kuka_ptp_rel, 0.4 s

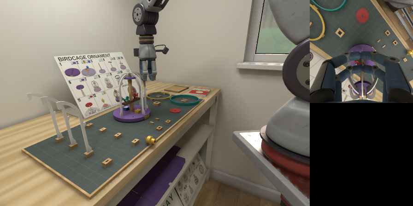R joints 50 26 105 0 49 -150, 635 -408 958, 0 0 -100, -17 99 0, 0, tips 18 -8 130, 18 5 130, -18 9 130, -18 -6 131. Torso joints 378. Base. Camera 641 311 1105, -4 -94 -33, -100 5 -2

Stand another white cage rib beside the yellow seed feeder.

PTP_REL {A1 0.09, A2 0.31, A3 0.51, A4 0.00, A5 -0.83, A6 -0.59}
